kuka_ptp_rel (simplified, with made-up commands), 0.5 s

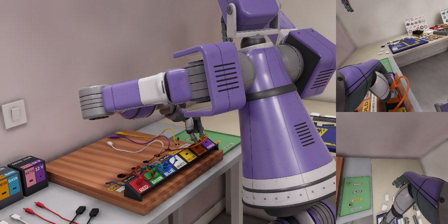R joints 135 27 -98 18 -87 105 -171, 562 -368 437, -44 18 -88, 83 -29 -47, 96, tips 15 -12 123, 21 106 124, 4 106 125, -13 107 122. L joints 93 44 -97 118 89 -38 5, 335 -14 111, -30 -17 -94, -36 93 -6, 7, tips 15 -31 124, 15 -62 126, 7 -45 62, -10 -44 55. Torso joints 489. Base. Camera -771 824 645, 80 -52 -29, -55 -83 -5

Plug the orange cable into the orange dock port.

R: PTP_REL {A1 -0.08, A2 -0.37, A3 -0.04, A4 -0.77, A5 -0.04, A6 -0.01, A7 -0.41}
L: PTP_REL {A1 0.16, A2 -1.06, A3 0.15, A4 -1.74, A5 2.51, A6 -1.49, A7 -1.59}
L: GRIP(0.0)
